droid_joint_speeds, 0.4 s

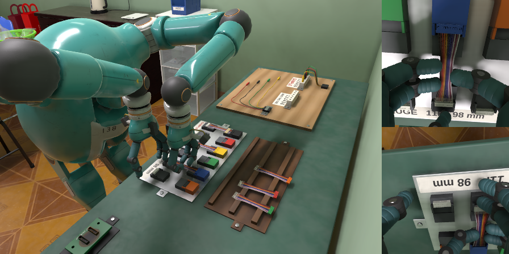R joints 133 49 -101 137 88 -68 23, 335 -66 29, 11 -4 -99, -2 100 -4, 76, tips 0 -47 146, 12 46 147, -12 46 146. L joints 124 39 -93 109 -85 73 10, 409 -12 12, 1 2 -100, 8 -100 -2, 8, tips 0 13 129, 12 -12 131, -12 -12 131. Torso joints 381. Base. Camera 804 -480 532, -52 67 -54, 81 59 -4

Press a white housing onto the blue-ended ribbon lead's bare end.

[-0.02, 0.01, -0.01, -0.06, 0.00, 0.00, -0.07, 0.40, 0.000, 0.000, 0.000, 0.000, 0.000, 0.000, 0.000, 0.000, 0.000, 0.00, 0.00, 0.00, 0.00, 0.00, 0.00, 0.00, 1.00, 0.000, 0.000, 0.000, 0.000, 0.000, 0.000, 0.000, 0.000, 0.000, 0.000, 0.000, 0.000, 0.000]
